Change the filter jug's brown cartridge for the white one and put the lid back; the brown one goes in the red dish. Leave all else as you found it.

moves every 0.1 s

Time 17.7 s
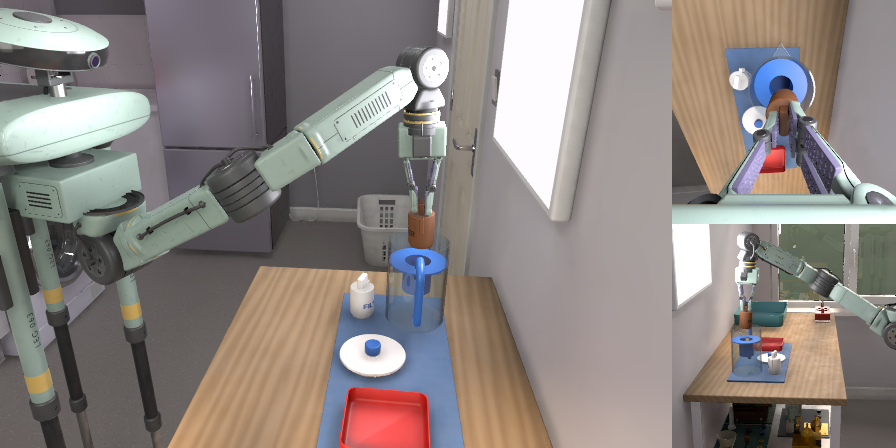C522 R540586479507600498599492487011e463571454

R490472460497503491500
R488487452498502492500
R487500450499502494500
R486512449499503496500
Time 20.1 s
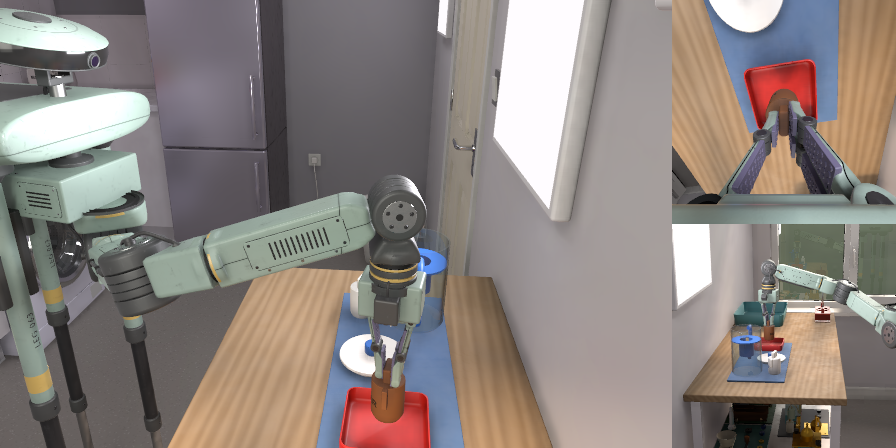C522 R520624405500600500596500473011e434589410

R500519500
R500518500
R500515500
R500512500500500500521
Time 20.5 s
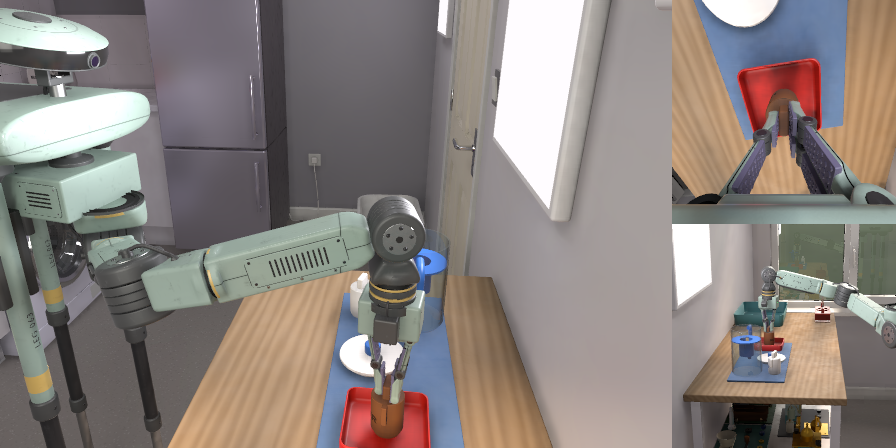C522 R520631405500600500596500473011e433593409

hold
hold
hold
hold
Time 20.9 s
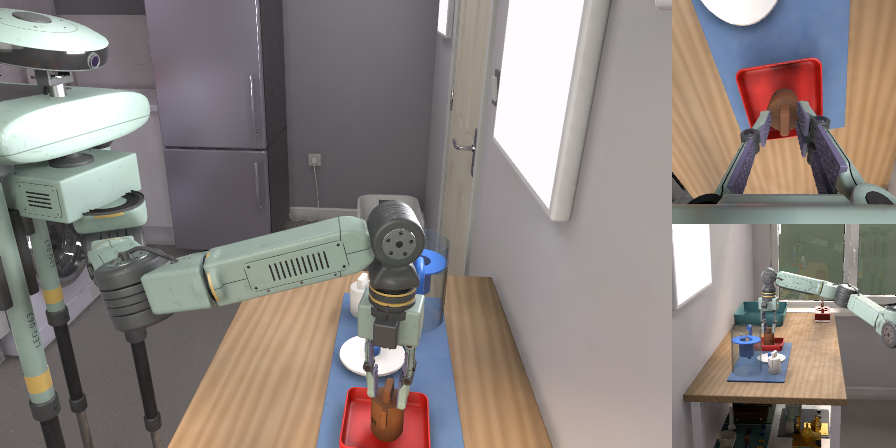C522 R520632404500600500596500473032e433593408

hold
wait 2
R500491500
R500482502
R499478511498501495500
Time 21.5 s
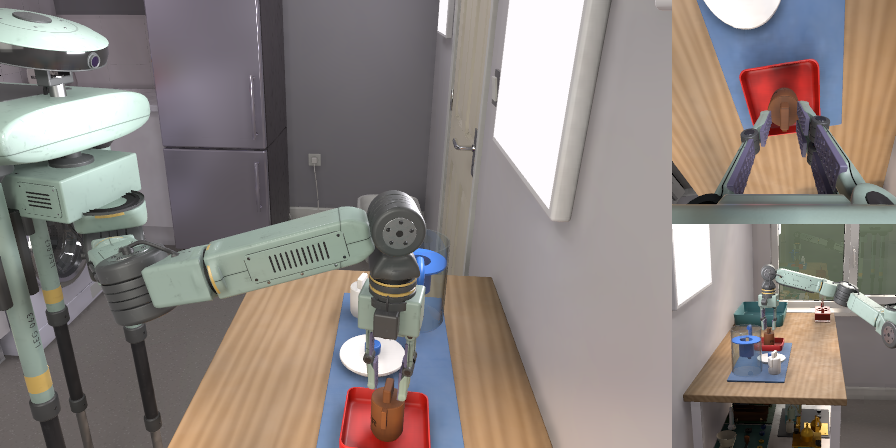C522 R520627405501600500596499473032e433592409

R498483521497501489500
R496489529495501484500
R496493535495502482500
R495496541495502481500
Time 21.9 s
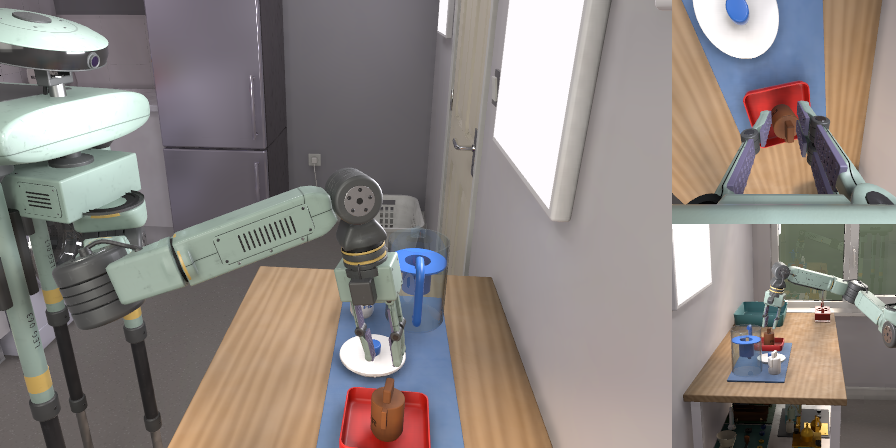C522 R519623418523597492593476472032e422590404

R495496544496502481500
R494496550496502482500
R494495554497503485500
R493495557499503490500
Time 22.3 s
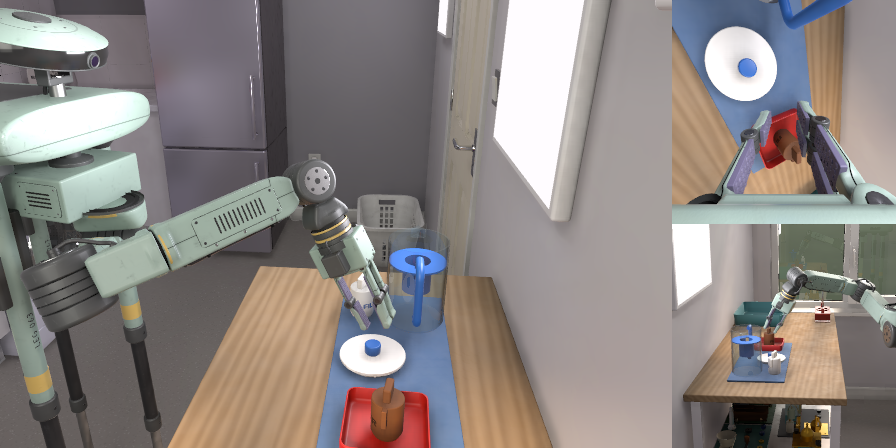C522 R516621438545588485583453470032e413589402

R493495556501502495500e513491507
R492496558502502501500e525488512
R493497558503502506500
R495499557505502511500
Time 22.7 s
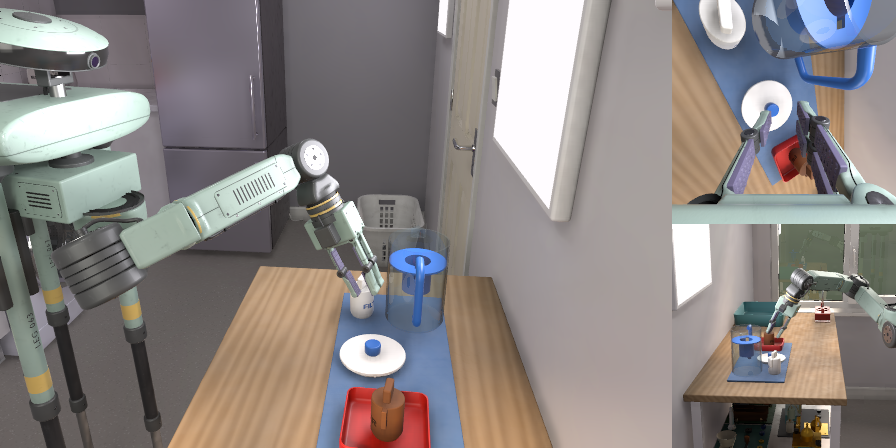C522 R513619462542590487583456466032e422584407

R497501553507502515500
R500502547507502518500
R502502541507502519500
R504504536506502519500
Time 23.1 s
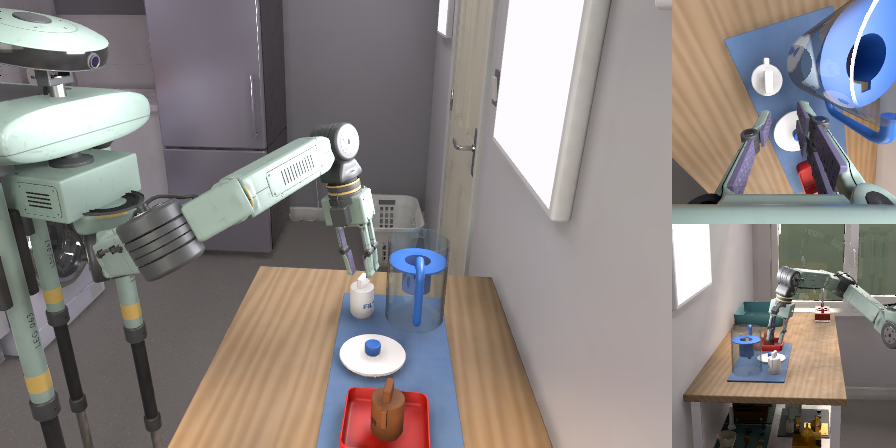C522 R513620481518598495590482460032e439579418

R504504530506502517500
R504504522505501513500
R503503515503501509500
hold
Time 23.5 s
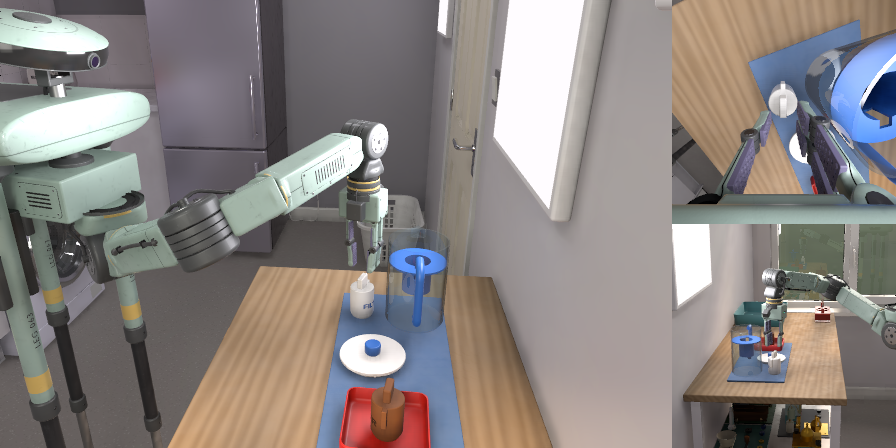C522 R514621489500600500591500458032e450580427

R501501503
R500500500501500500500
R500500500
R500500499500500500500
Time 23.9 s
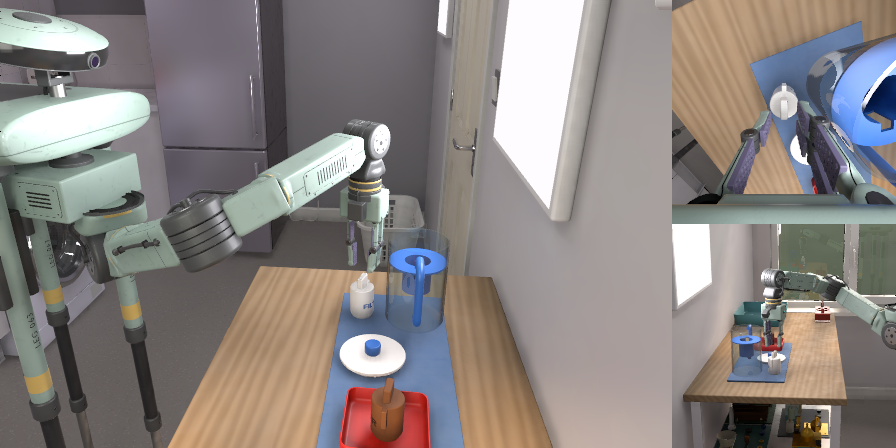C522 R514622489500600500591500458032e451581428

R500501500
R500507500
R500514500
R500518500
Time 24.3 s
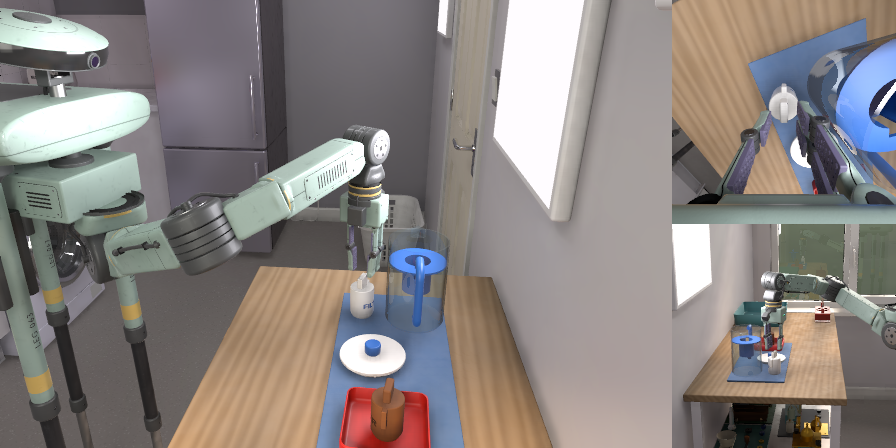C522 R514625489500600500591500458032e451582427

R500518500
R500517500
R500515500
R500509500
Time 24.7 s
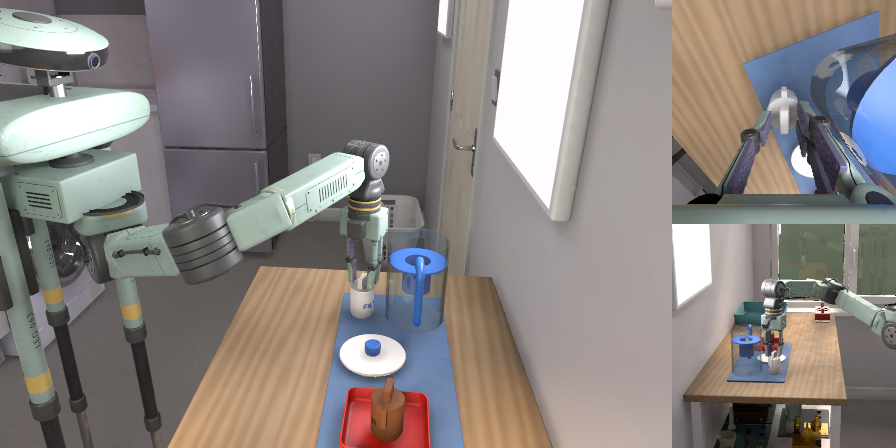C522 R514632490500600500591500458032e452585426

hold
hold
R500500500500500500468
hold
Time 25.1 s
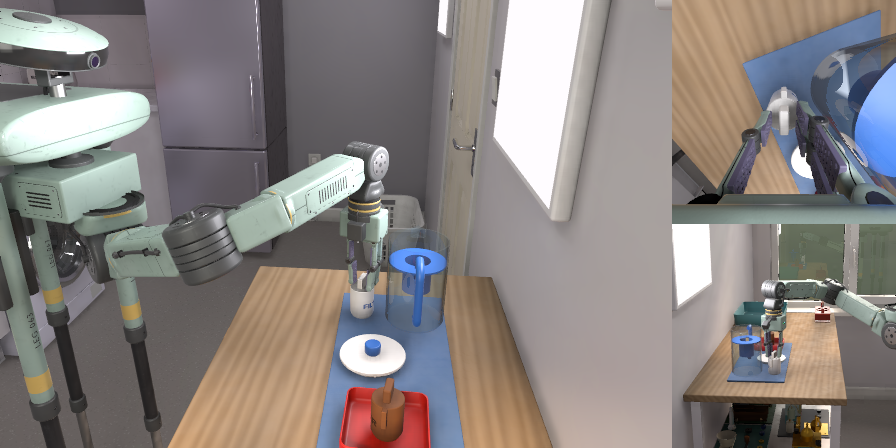C522 R514632489500600500591500458028e452585426

hold
hold
hold
hold
